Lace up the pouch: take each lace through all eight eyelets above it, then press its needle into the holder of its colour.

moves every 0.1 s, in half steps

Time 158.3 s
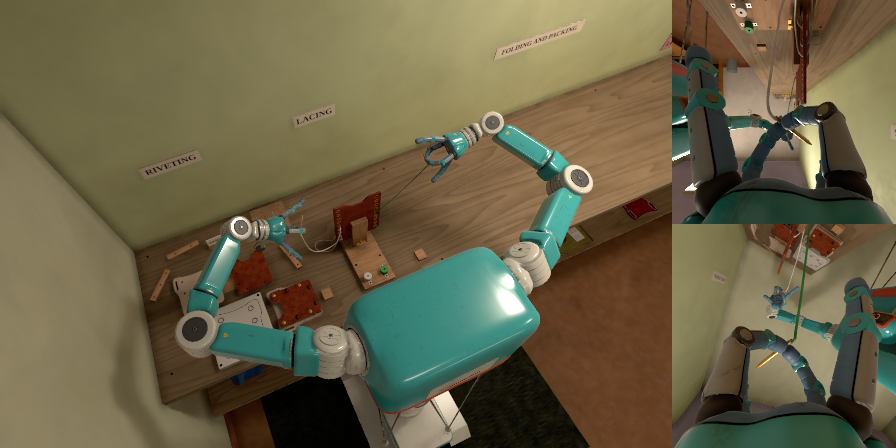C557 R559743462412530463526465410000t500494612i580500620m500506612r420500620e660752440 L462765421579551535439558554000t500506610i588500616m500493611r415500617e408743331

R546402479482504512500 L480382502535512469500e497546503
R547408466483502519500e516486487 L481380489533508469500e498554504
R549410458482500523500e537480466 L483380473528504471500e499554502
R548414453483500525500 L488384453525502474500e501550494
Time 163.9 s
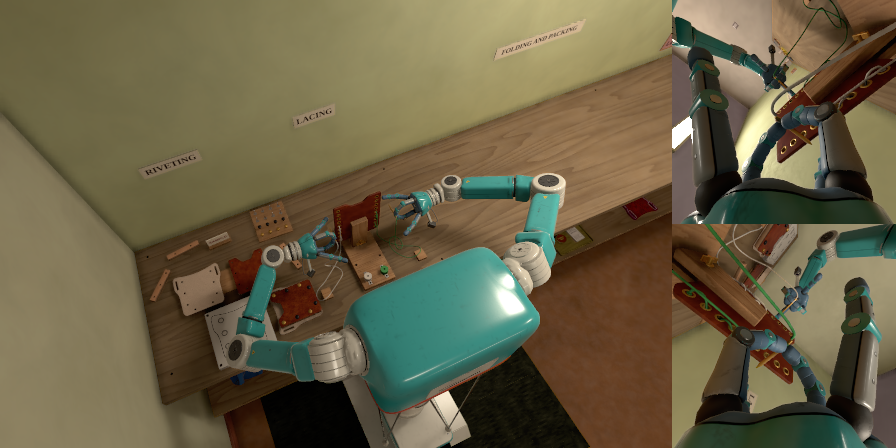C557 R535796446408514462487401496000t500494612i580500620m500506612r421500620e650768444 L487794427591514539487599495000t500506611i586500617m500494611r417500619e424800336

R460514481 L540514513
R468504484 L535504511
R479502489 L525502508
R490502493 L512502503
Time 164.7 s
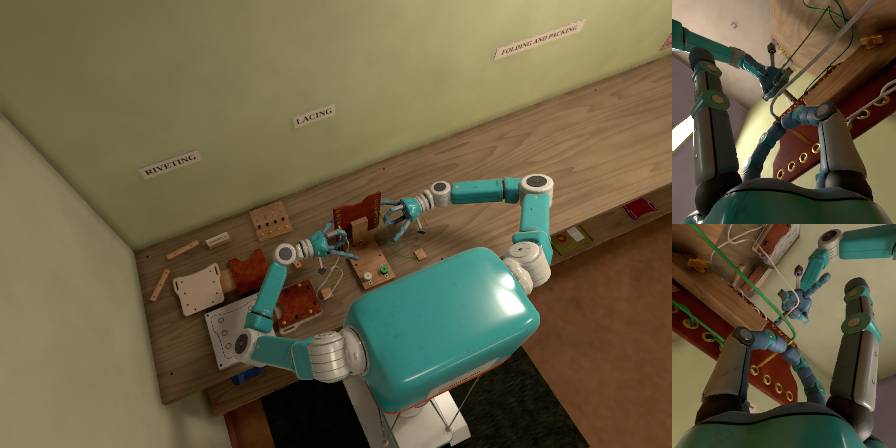C557 R528797443408514462487401496000t500494612i580500620m500506612r421500620e644770446 L495796430591514539487599495000t500506611i586500617m500494611r414500617e427802340

Li504500497
hold
hold
hold
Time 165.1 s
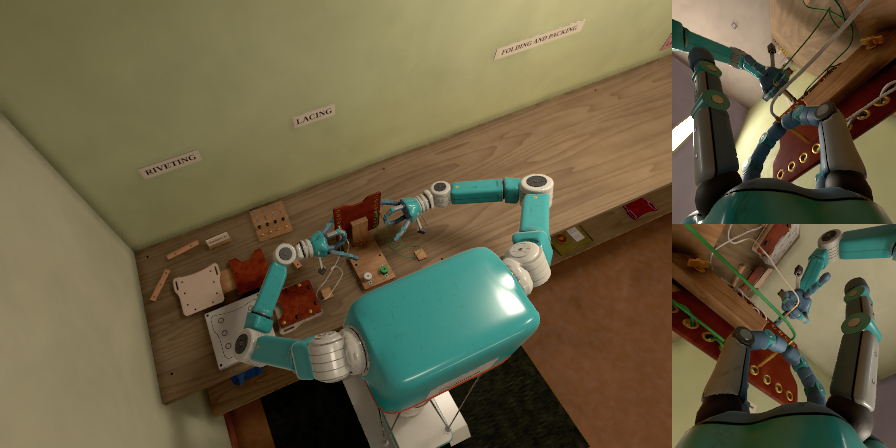C557 R528797443408514462487401496000t500494612i580500620m500506612r421500620e644770446 L495796429591514539487599495000t500506611i586500617m500494611r414500617e427802340

hold
hold
hold
hold
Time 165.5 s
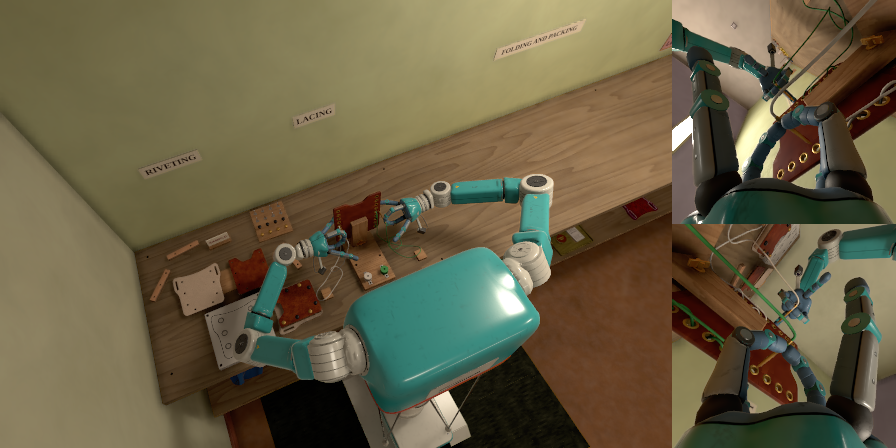C557 R528797443408514462487401496000t500494612i580500620m500506612r421500620e644770446 L495796430591514539487599495000t500506611i587500616m500494611r414500617e427802340

hold
hold
hold
R497500501500498500500 L501502503
R497500503 L501502507500498500500
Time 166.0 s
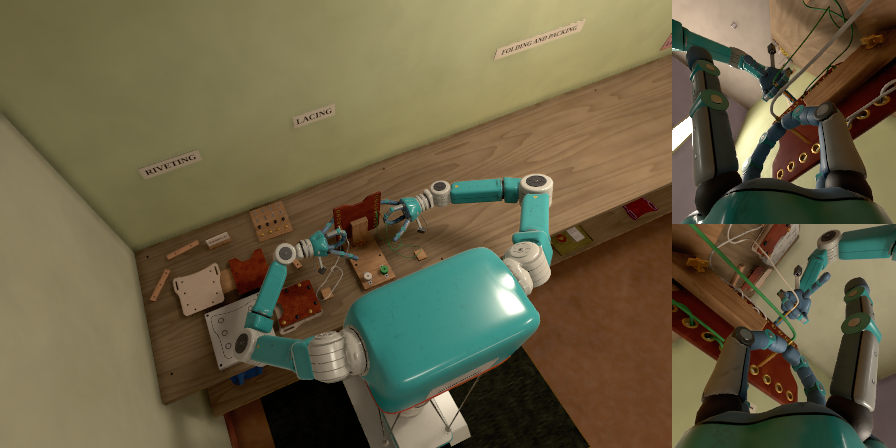C557 R527797443409514461487401496000t500494612i580500620m500506612r421500620e644770447 L495796430591514539487599495000t500506611i587500616m500494611r414500617e427802340

R497500503500498500500
R497500501 L500502504
R496500505 L498500506
R495502511 L495502511
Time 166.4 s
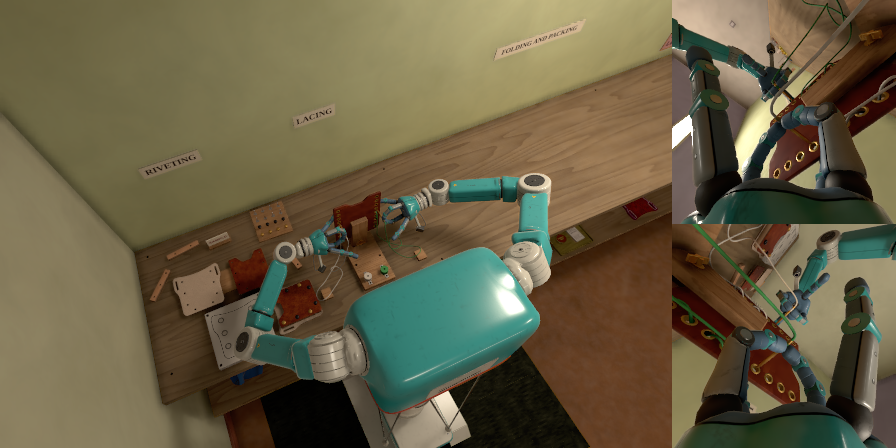C557 R526797444409514461487401496000t500494612i580500620m500506612r421500620e642770447 L494796432591514540487599495000t500506611i587500616m500494611r414500617e428802341

R492502518 L492502518
R489502526 L489502526i502500499
R487502529 L486502531
R487502529 L486502531i501500499
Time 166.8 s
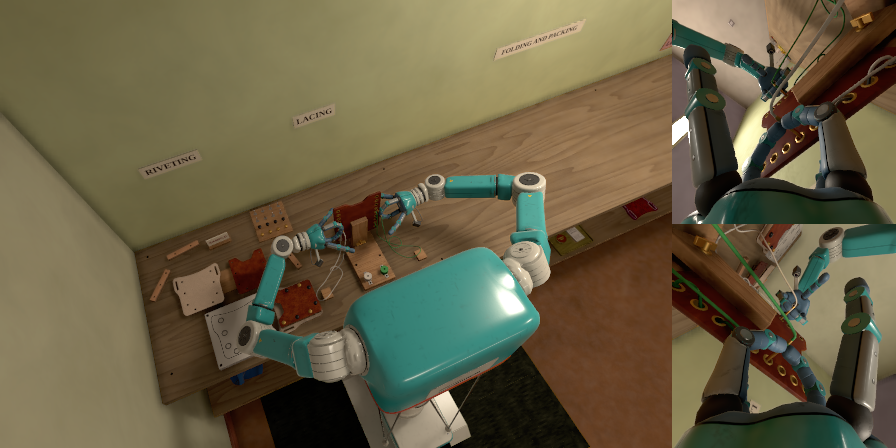C557 R524797449409514461487401496000t500494612i580500620m500506612r421500620e639770448 L492797437591514540487599495000t500506611i588500615m500494611r414500617e429802346

R492502525 L492500525
R494502515 L494502515i499500501m500505496
R497502507 Li497500502r498500498
hold
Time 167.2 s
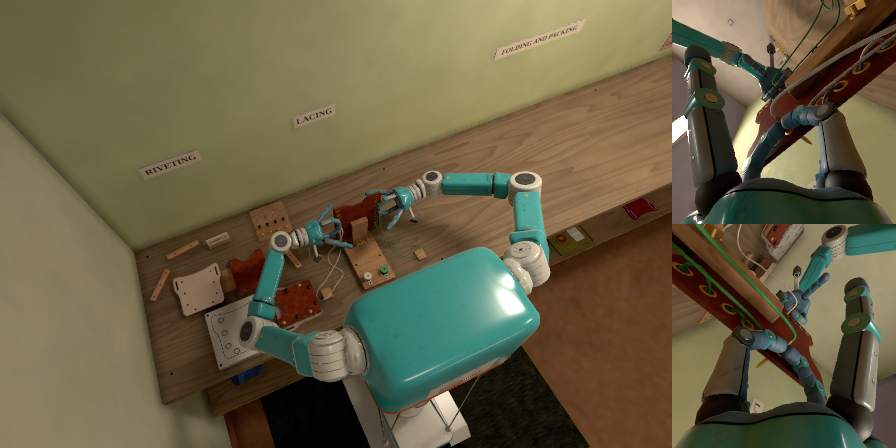C557 R522798453409514461487401496000t500494612i580500620m500506612r421500620e636771449 L490797441591514540487599495000t500506611i587500616m500494611r415500617e430801349

Lt500497498i499500501r498500499
Li498500501
L500502500
Li499500500r499500499
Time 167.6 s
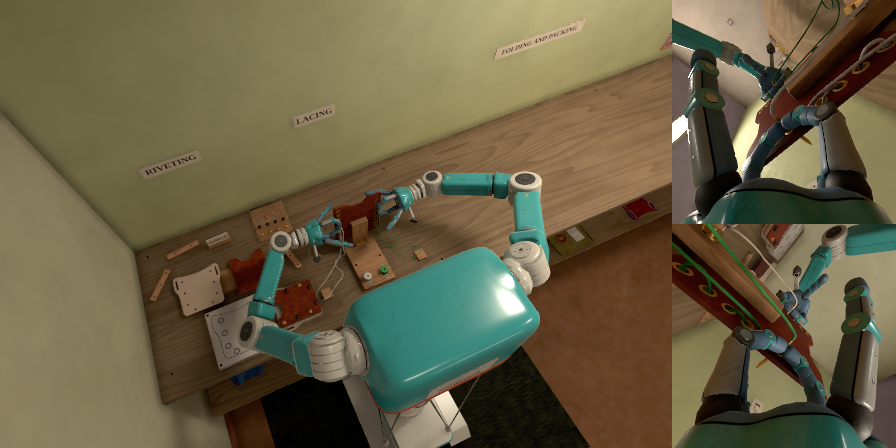C557 R522798453409514461487401496000t500494612i580500620m500506612r421500620e636771449 L490797441591514540487599495000t500506611i584500618m500493611r413500616e430801349

Li498500501
Li497500502r501500500
Li496500502r503500502
hold
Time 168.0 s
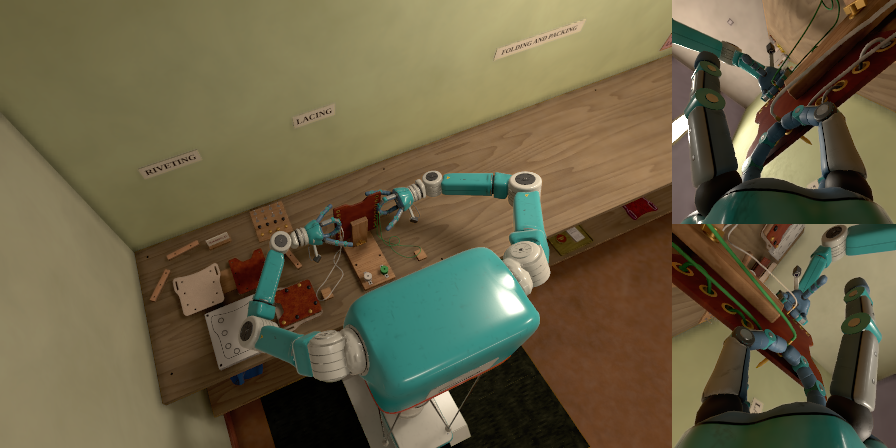C557 R522798453409514461487401496000t500494612i580500620m500506612r421500620e636771449 L490797441591514540487599495000t500506611i582500619m500493611r414500617e430801349

Lr504500503
Li499500501r502500501
hold
hold
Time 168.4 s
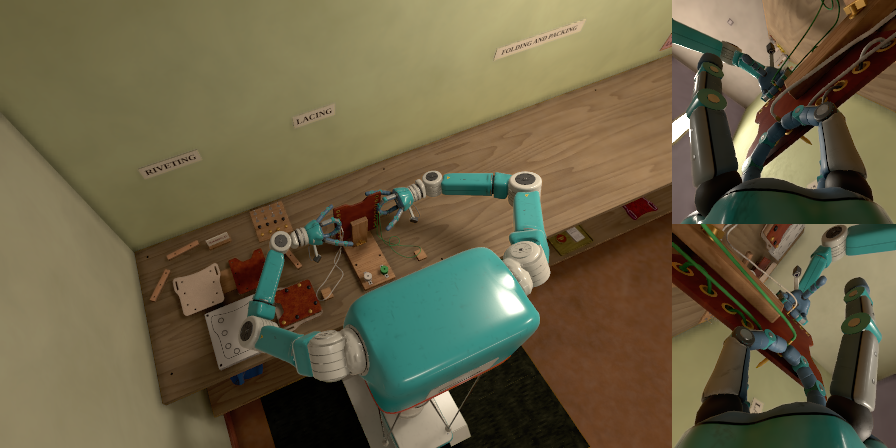C557 R522798453409514461487401496000t500494612i580500620m500506612r421500620e636771449 L490797441591514540487599495000t500506611i580500620m500493611r418500619e430801349

Lr501500500
Li501500499r502500501
hold
Li501500499r502500501
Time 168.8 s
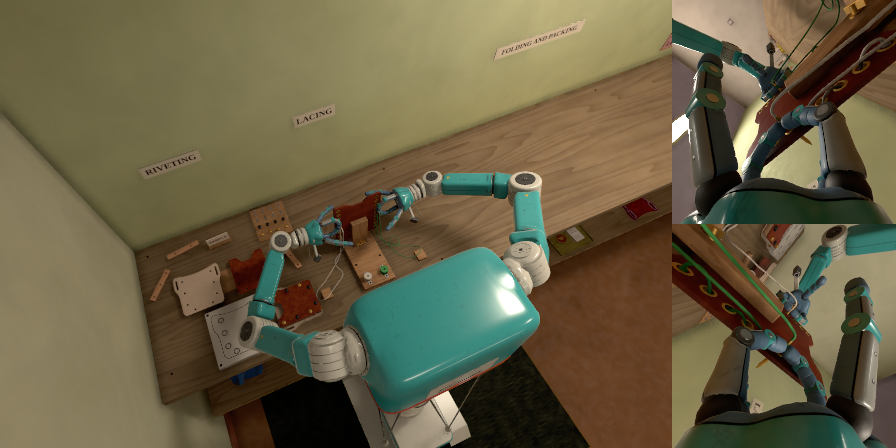C557 R522798453409514461487401496000t500494612i580500620m500506612r421500620e636771449 L490797441591514540487599495000t500506611i580500620m500493611r419500619e430801349

Li499500500r502500501
Rt500503498m500494496 Lt500498499m500504497
Rt500501499m500498498 Lt500499500i500500501m500501499r499500500
Rt500499500m500501500 Lt500501500i501500500m500499500
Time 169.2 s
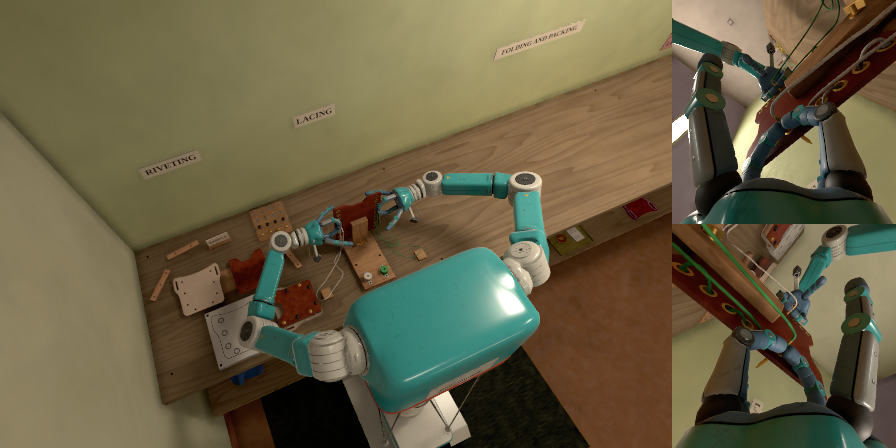C557 R522798453409514461487401496000t500494612i580500620m500506612r421500620e636771449 L490797441591514540487599495000t500506611i580500620m500493611r420500620e430801349

Rt500498500m500502500 Lt500502500m500498500
Rt500496500m500504500 Lt500504500m500496500
Rt500493500i504500498m500507500r496500498 Lt500506500i502500498m500494500r498500499
Rt500492500i510500494m500508500r491500495 Lt500508500i509500494m500493500r493500495
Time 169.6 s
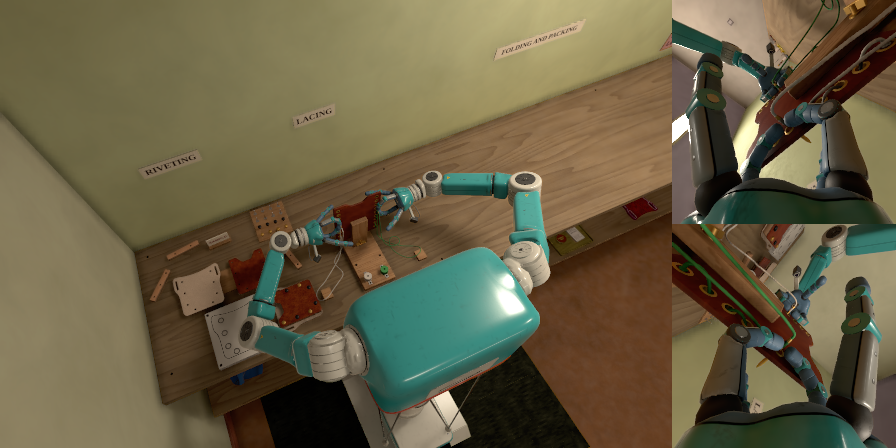C557 R522798453409514461487401496009t500489612i581500619m500511612r419500619e636771449 L490797441591514540487599495009t500511611i581500619m500489611r418500619e430801349

Rt500494499i511500493r490500494 Li511500493r492500495
Ri508500494m500504499r490500493 Li512500492r492500494
Ri506500495r492500494 Li509500493r492500494
R503500499i505500495r494500495 L499500497r494500495
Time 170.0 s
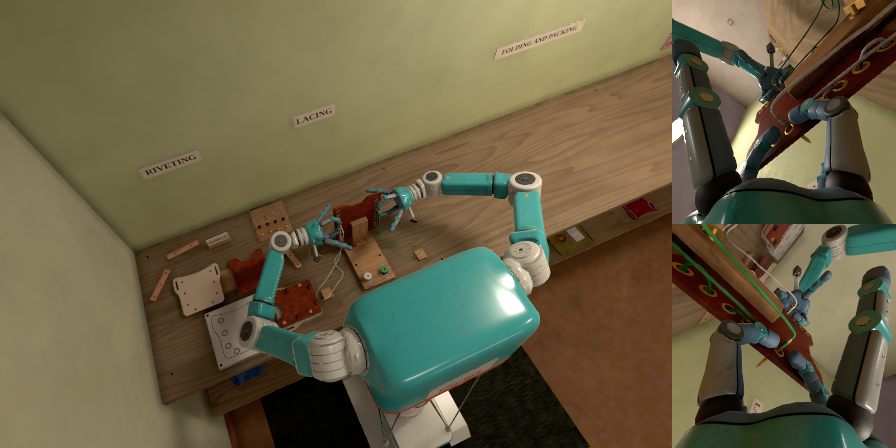C557 R522798453409514461487401496018t500484611i591500613m500516611r409500613e636771449 L490797441591514540487599495017t500516611i593500611m500485611r410500614e430801349

R511500500i505500495r496500497 L492498492r493500494e490492493
R520498504502500501500i504500497 L483498488i503500497r497500497
R526498509r497500498 L474498489r497500498
R527498514 L469500491i503500497r498500498
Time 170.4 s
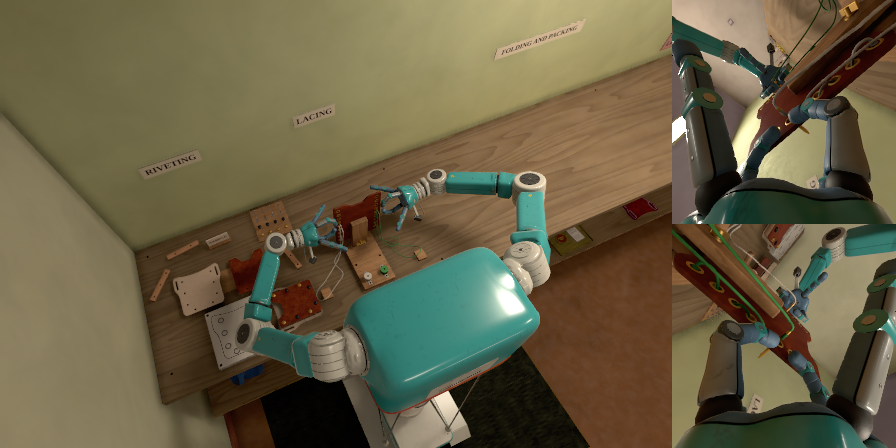C557 R527797455409514461487401495018t500484611i597500608m500516611r404500609e639770449 L486796439591514540487599495018t500516611i593500611m500485611r406500610e428800347

R516500522 L471500503
R504502530 L473502517500502500500
R494504530 L481502524
R490504522 L492504523
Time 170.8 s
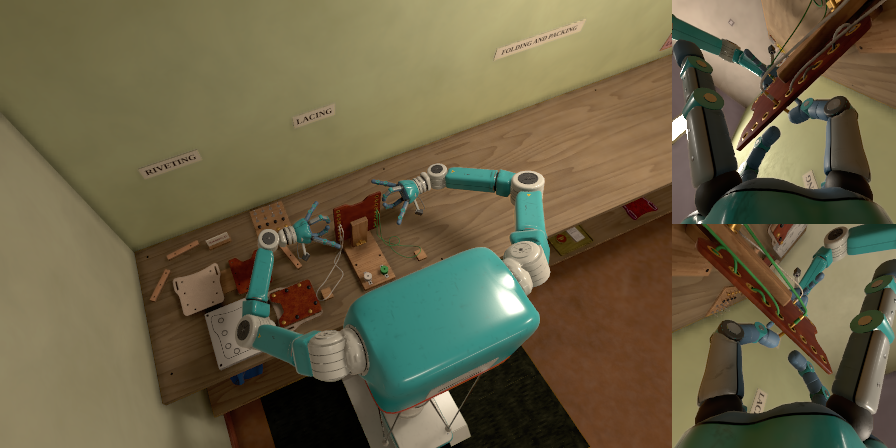C557 R527797462409514461487401495018t500484611i596500609m500516611r403500608e638770449 L481796443591514539487599495018t500516611i592500612m500485611r404500608e428799350

R492504509 L499502513
R497502501
L501502498
hold
R499502497 L503502499500502500500
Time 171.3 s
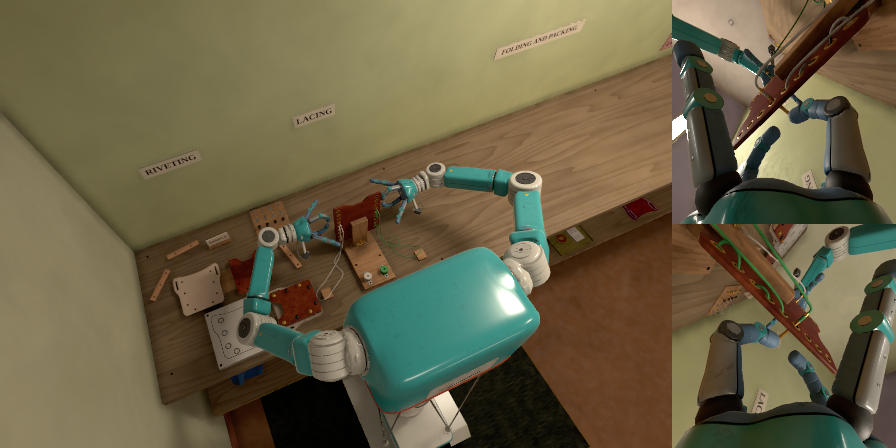C557 R526797462409514461487401495018t500484611i596500609m500516611r403500608e636770450 L480796444591514539487599495018t500516611i592500612m500485611r404500608e429798351

R491502496500494500500 L509502504500508500500
R482502492500484500500 L518502508500516500500
R474502491500478500500 L525502513500522500500
R472502490500478500500 L527502514500524500500
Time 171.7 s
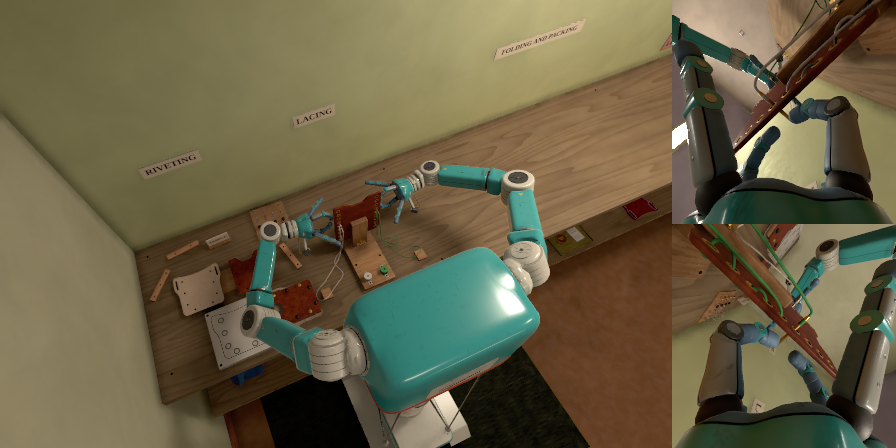C557 R523798461413514452487401494018t500484611i596500609m500516611r403500608e629770451 L484797446595514529487599496018t500516611i592500612m500485611r404500608e432797358

R476502490500482500500 L524502510500522500500
R484502491500486500500 L517502507502516501500
R490502493500492500500 L511502505502510501500
R494502498502496501500 L506502501
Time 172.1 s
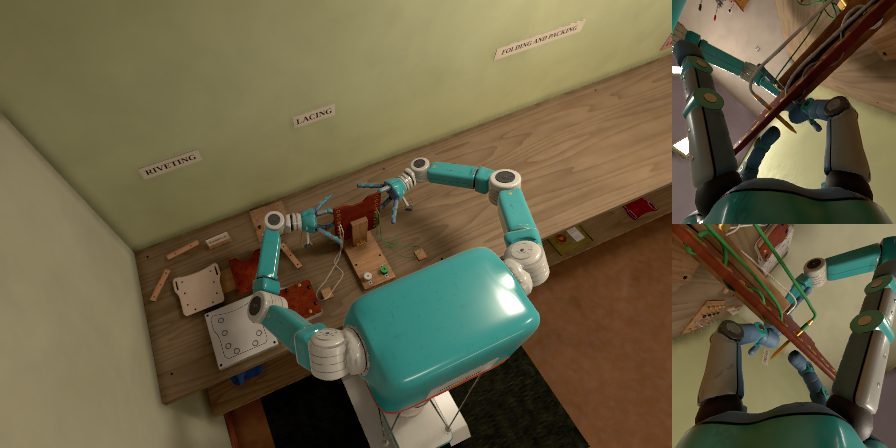C557 R519798459419514443488401493018t500484611i596500609m500516611r403500608e621771452 L488797448598514517486599498018t500516611i592500612m500485611r404500608e437794366

L503502499500502500500
R499500497500500500500
hold
R501500498t500504500m500496500 Lt500496500m500504500
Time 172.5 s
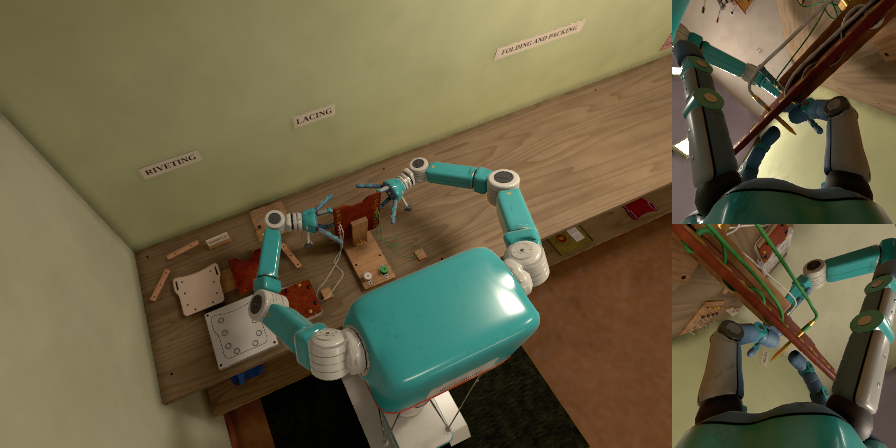C557 R518798459419514442488401493018t500484611i596500609m500516611r403500608e620771452 L488797448598514516487599499018t500516611i592500612m500485611r404500608e437794367

Rt500505500 Lt500495500
Rm500495500 Lt500495500m500505500
Rt500504500m500495500 Lt500495500m500505500
Rt500504500m500495500 Lt500495500m500505500
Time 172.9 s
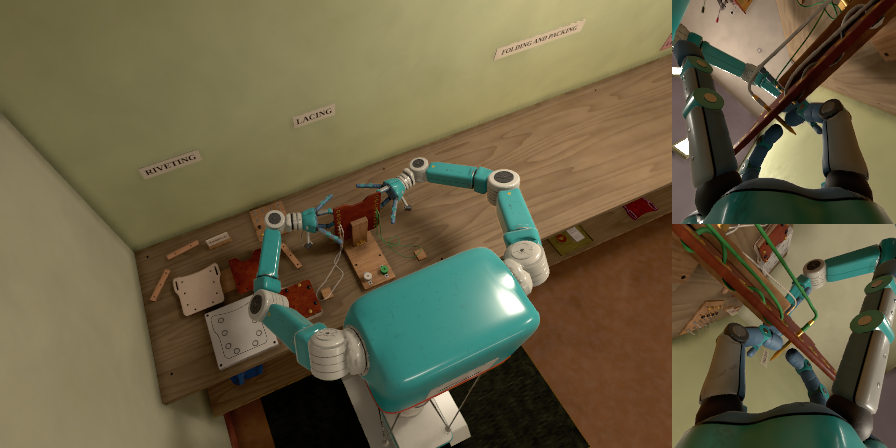C557 R518798459419514442488401493009t500489611i596500609m500511611r403500608e620771452 L488797448598514516487599499007t500510611i592500612m500489611r404500608e437794367

Rt500504500m500495500 Lt500495500m500505500
Rt500505500m500495500 Lt500495500m500505500
Rt500505500m500495500 Lt500496500m500505500
Rt500501499m500498498r501500501 Lt500499499i503500497m500502498r502500501
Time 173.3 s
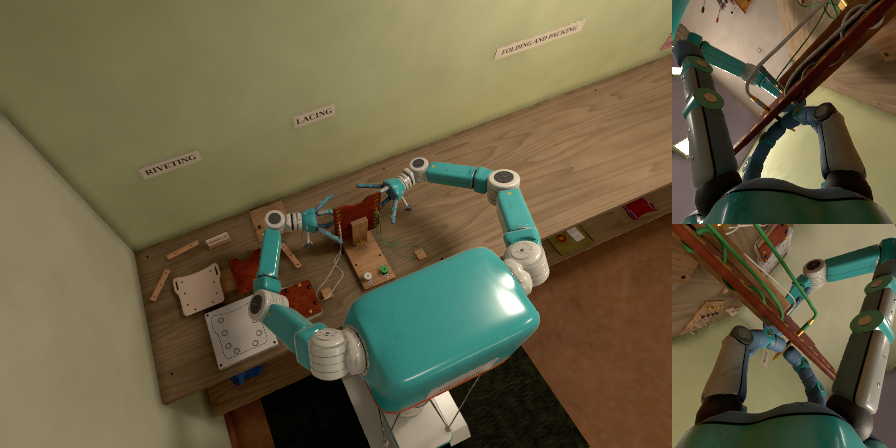C557 R518798459419514443488401493001t500494612i596500609m500508613r403500608e620771452 L488797448598514516487599498000t500505612i592500612m500493612r404500608e437794367

Ri498500501r503500503 Li502500498r504500503
Ri498500502 Li501500499r504500503
Ri498500502 Lr502500502
Ri496500503
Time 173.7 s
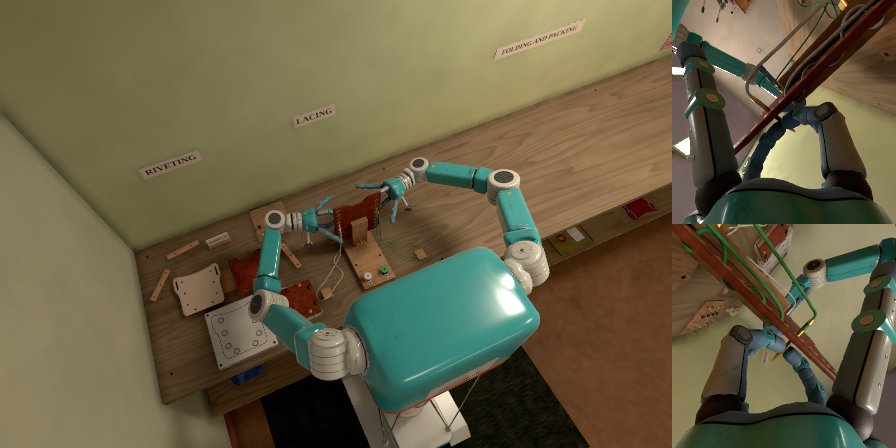C557 R518798459419514443488401493002t500493611i595500610m500508611r406500611e620771452 L488797448598514516487599498000t500506611i591500613m500493611r407500611e437794367

Ri498500502r501500501 Lr502500502
hold
Ri499500501
Ri500500499
hold
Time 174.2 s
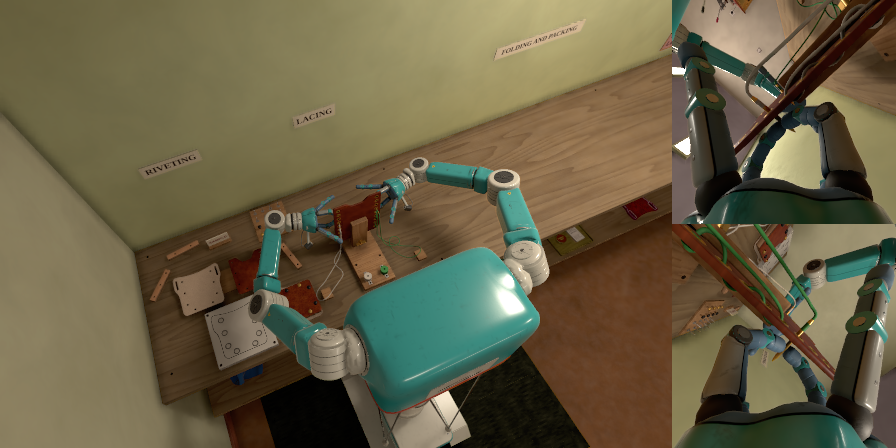C557 R518798459419514443488401493002t500493611i592500612m500508611r407500611e620771452 L488797448598514516487599498000t500506611i591500613m500493611r409500613e437794367

Ri501500499m500499499
Rt500500499i502500499
Rt500499500m500501500
Rt500498500m500502500
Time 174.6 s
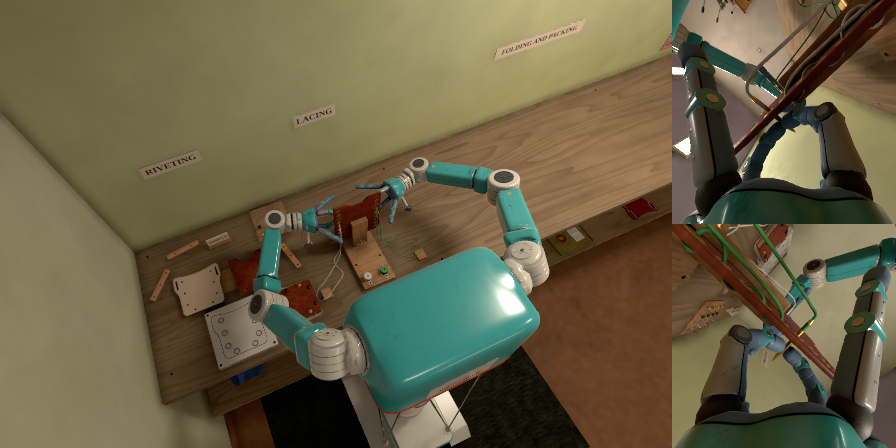C557 R518798459419514443488401493002t500492611i591500613m500508611r407500611e620771452 L488797448598514516487599498000t500506611i591500613m500493611r409500613e437794367

Rt500496500m500504500
Rt500495500m500505500
Ri502500498r498500499
Ri503500497r498500498
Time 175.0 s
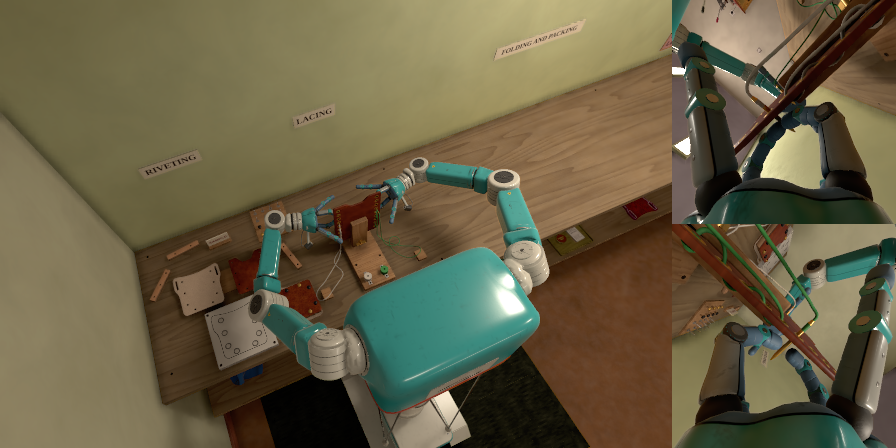C557 R518798459419514443488401493010t500488611i592500612m500512611r407500611e620771452 L488797448598514516487599498000t500506611i591500613m500493611r409500613e437794367

Ri503500497r497500498
Ri503500498r497500497
R503502499t500504500m500496500
Rt500505500i501500499m500495500
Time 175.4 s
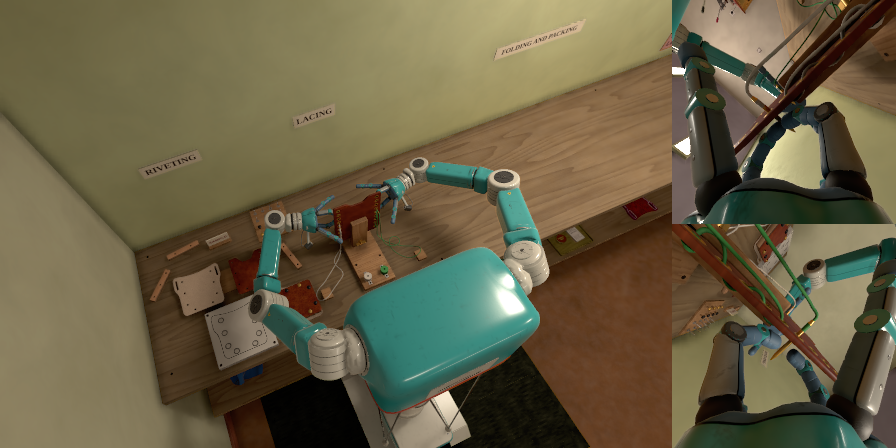C557 R519798459419514442488401493012t500487611i596500609m500513611r405500609e620771452 L488797448598514516487599498000t500506611i591500613m500493611r409500613e437794367

Rt500505500m500495500
Rt500505500m500495500
Rt500505500m500495500
R501500498t500505500m500495500
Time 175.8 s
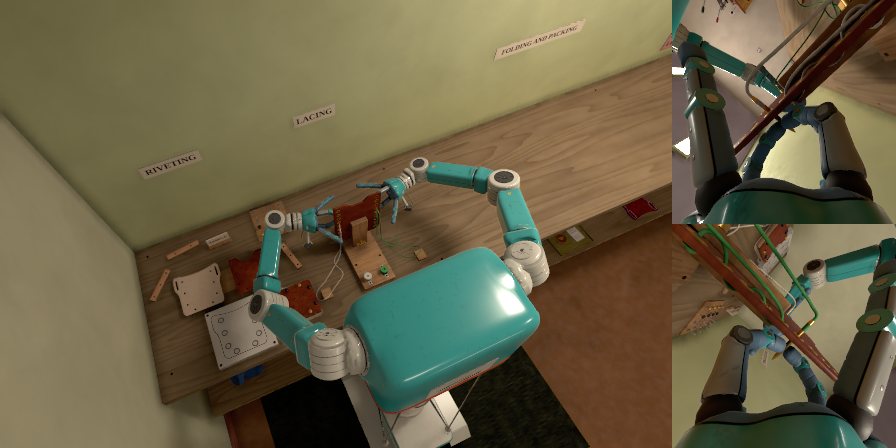C557 R519798459419514443488401493001t500493612i596500609m500508612r404500608e620771452 L488797448598514516487599498000t500506611i591500613m500493611r409500613e437794367

Rt500501499i499500501m500497498r501500501
Rt500501498i498500502m500497497r503500503
Ri497500503r504500503
Ri496500503r505500504
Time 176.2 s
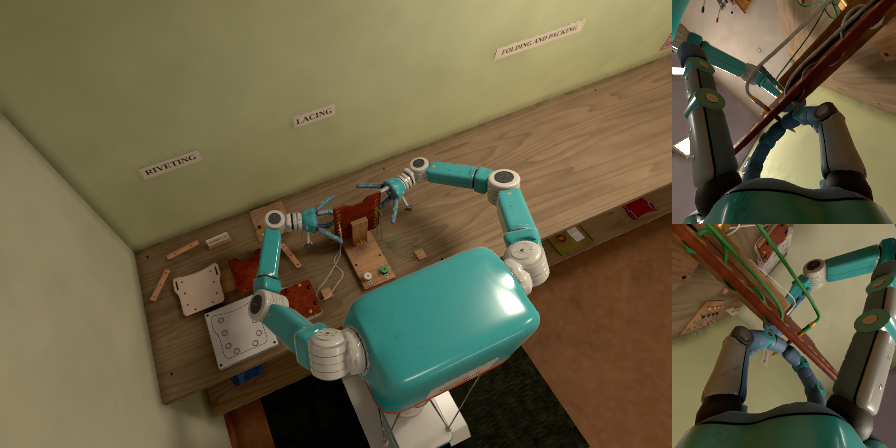C557 R519798459419514443488401493000t500494611i595500609m500507612r405500610e620771452 L488797448598514516487599498000t500506611i591500613m500493611r409500613e437794367

Ri496500503
hold
hold
hold
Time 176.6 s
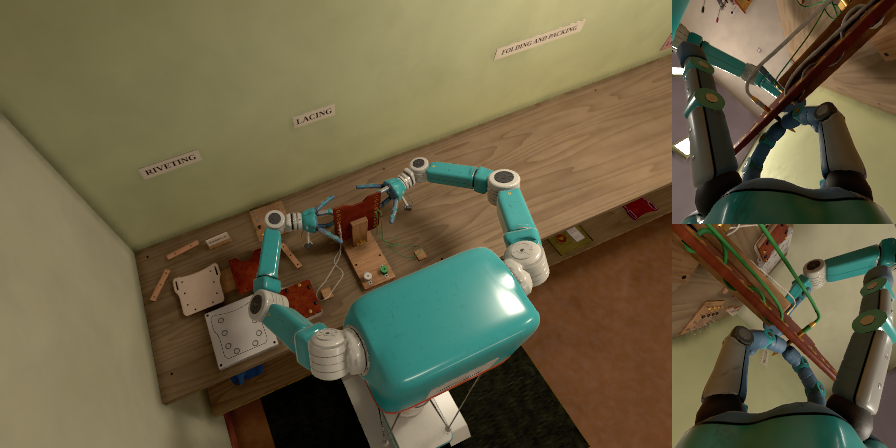C557 R519798459419514443488401493000t500494611i591500613m500507611r409500613e620771452 L488797448598514516487599498000t500506611i591500613m500493611r409500613e437794367

hold
hold
R498500504500506500500 L499500502500490500500
R495498507500514500500 L499498508500480500500e484504478
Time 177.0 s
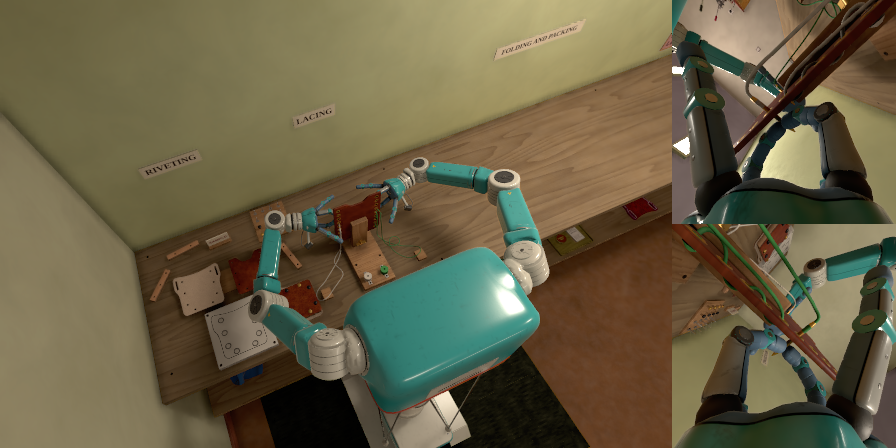C557 R518798460418514444488401493000t500494611i591500613m500507611r409500613e621771452 L488797448597514519487599498000t500506611i591500613m500493611r409500613e437795366

R494498513500520500500 L494498513500476500500
R493500517500524500500 L492500518500474500500
R493504521500524500500 L490502524500476500500
R492502525500518500500 L490502524500482500500
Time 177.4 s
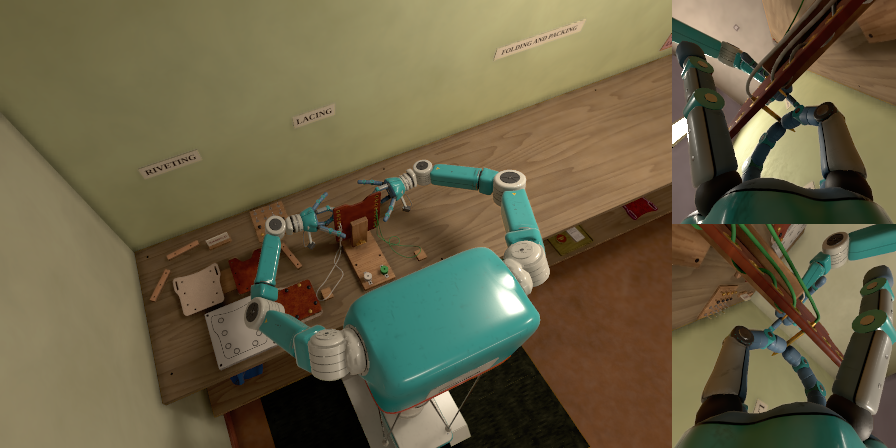C557 R517797464410514458487401495000t500494611i591500613m500507611r409500613e625771452 L486797453592514536487599495000t500506611i591500613m500493611r409500613e434796362

R493500525500510500500 L486500522
R497500523 L483500519
R504500517 L484500511500498500500
R509500510 L487502501
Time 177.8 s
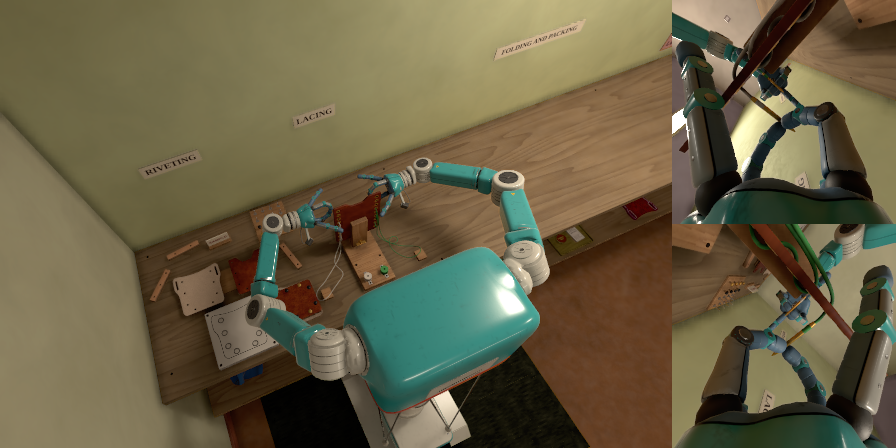C557 R516797470408514462487401496000t500494611i591500613m500507611r409500613e624771452 L483796457591514540487599495000t500506611i591500613m500493611r409500613e435795364

R511500500 L491502490
R512502492 L498500484
R511502485 L503500482
R511502479 L510502478
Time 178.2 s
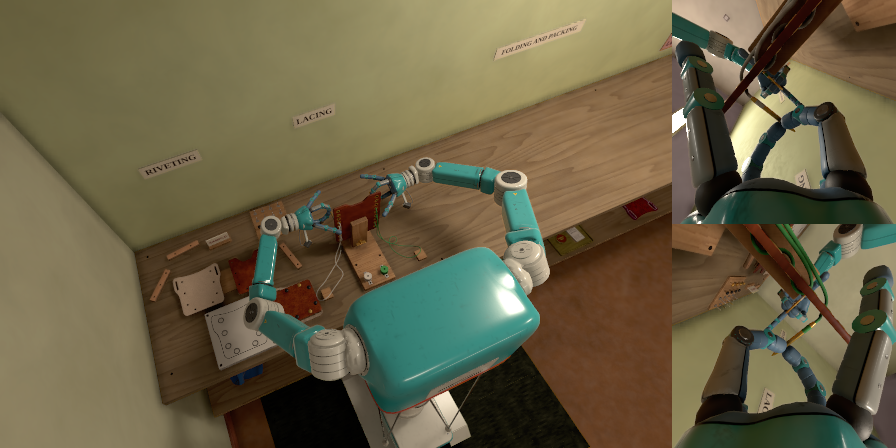C557 R518797469408514462487401496000t500494611i591500613m500507611r409500613e626771452 L482796455590514540487599495000t500506611i592500613m500493611r409500613e434796361

R511502474 L511502474
R511502474 L511502474
R511500474 L511500474
R510500478 L510500478
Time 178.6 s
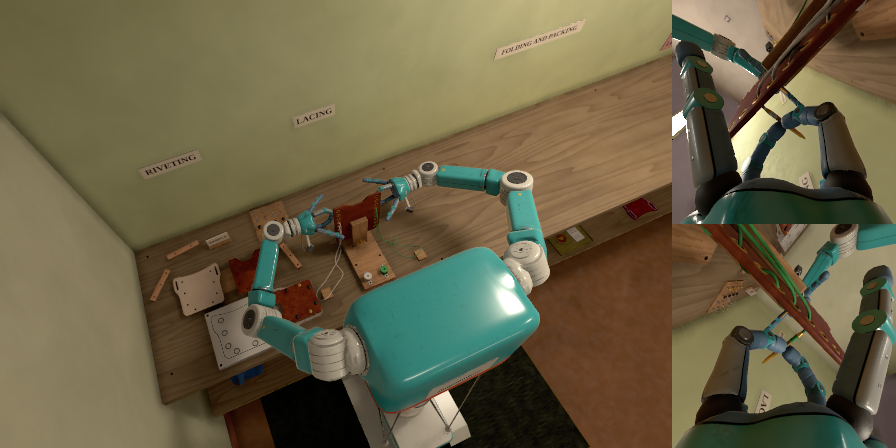C557 R520797465408514462487401496000t500494611i591500613m500507611r409500613e631771451 L483797451590514541487599495000t500506611i592500613m500493611r409500613e432798357

R506502481t500502499i499500501m500498499r501500501 L507500483
R504502486 L506500487
hold
L502502494
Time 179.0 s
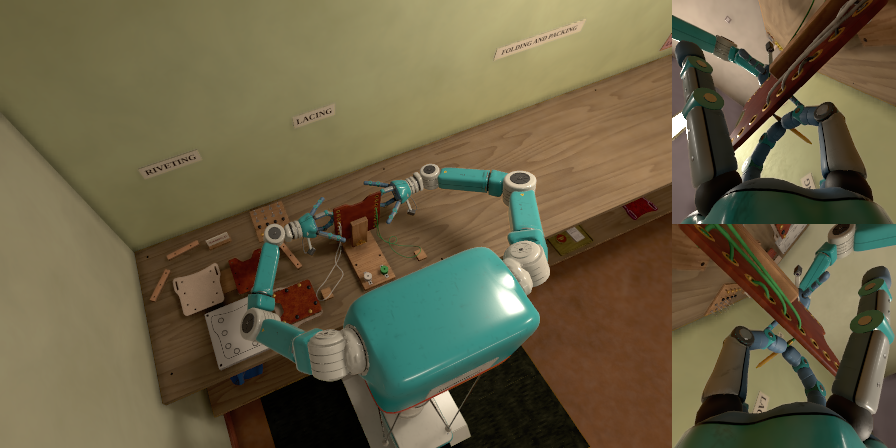C557 R521797462408514462487401496000t500494611i590500613m500507612r410500613e632771450 L485796448590514540487599495000t500506611i592500613m500493611r409500613e431799355

hold
hold
R502500496
hold
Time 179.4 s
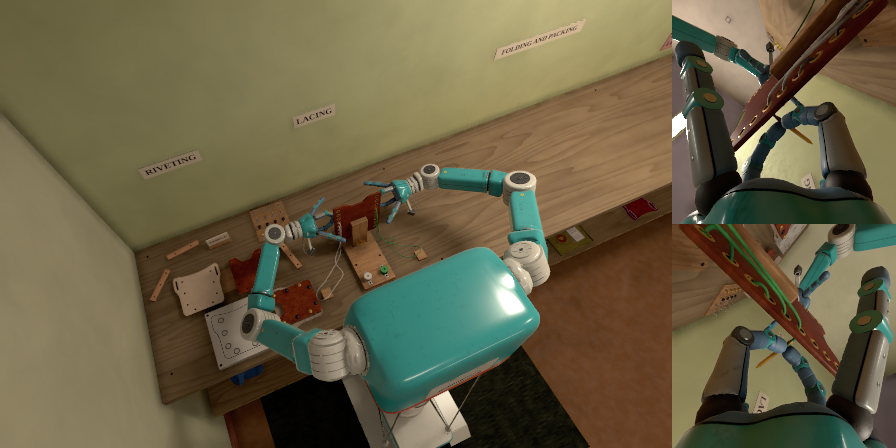C557 R521797462408514462487401496000t500494611i590500614m500507612r410500614e632771450 L485797448590514540487599495000t500506611i592500612m500493611r409500613e432799354

hold
hold
hold
hold
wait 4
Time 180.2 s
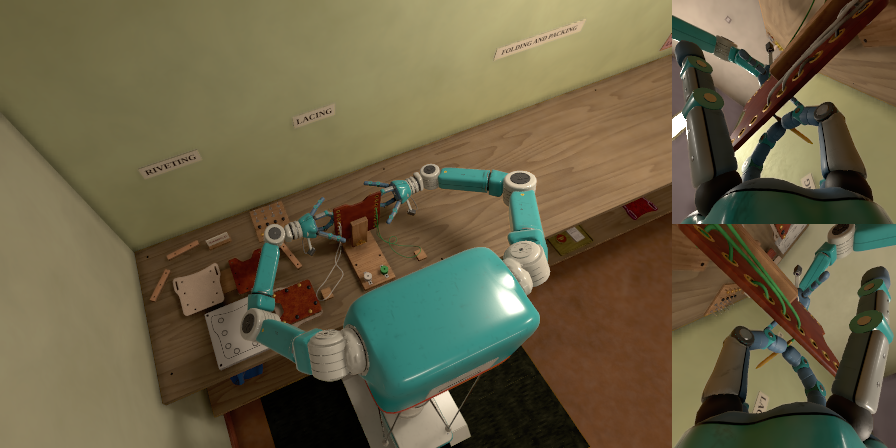C557 R521797462408514462487401496000t500494611i590500614m500507612r410500614e632771450 L485797448590514540487599495000t500506611i592500612m500493611r409500613e432799354

hold
hold
hold
hold
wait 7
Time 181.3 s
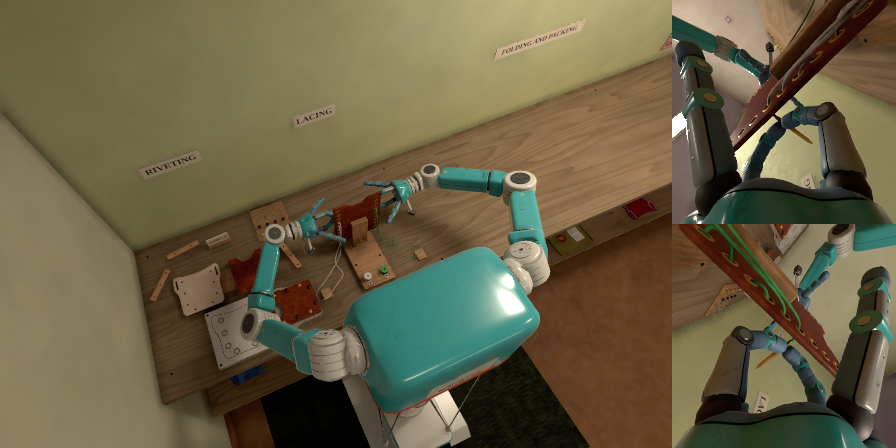C557 R521797462408514462487401496000t500494611i590500614m500507612r410500614e632771450 L485797448590514540487599495000t500506611i592500612m500493611r409500613e432799354

hold
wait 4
R506498511503500499500 L488498503499500502500
R513492525504500495500t500503497i498500501m500495497r502500501 L473492508500502504500t500498498i499500500m500504497r503500502
R524480534511498494500t500504497i495500503r504500502 L457480508504502511500i498500501m500505497r505500503e478464510
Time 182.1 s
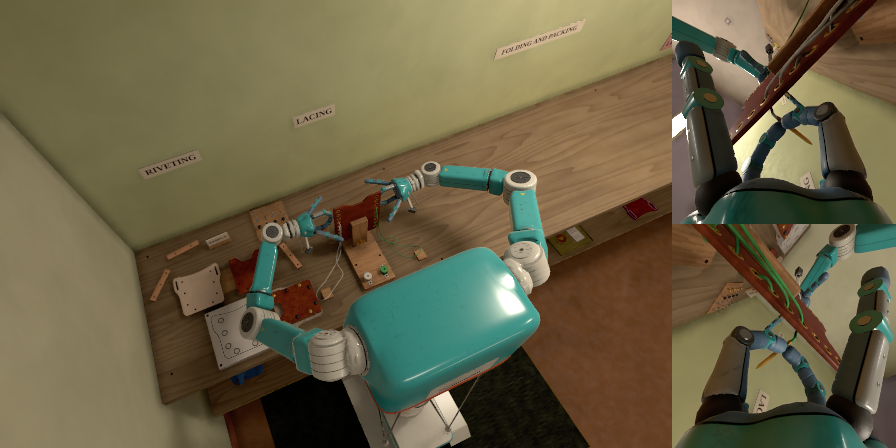C557 R522797464409516462485401494000t500494611i590500614m500507612r411500614e632769451 L482796449590515540486599494000t500506611i591500613m500493611r410500613e431797356

R532466536524496495500i494500504r505500503 L451468503513504521500t500497497i497500502r506500504
R537452531543490501500i495500503r505500503 L450454496530508532500i499500501r506500504
R538444523562484507500i495500503m500494496r504500503 L455444489549514539500r505500503
R540438519572480516500i495500503r504500503 L460438487561520540500i501500499r505500503
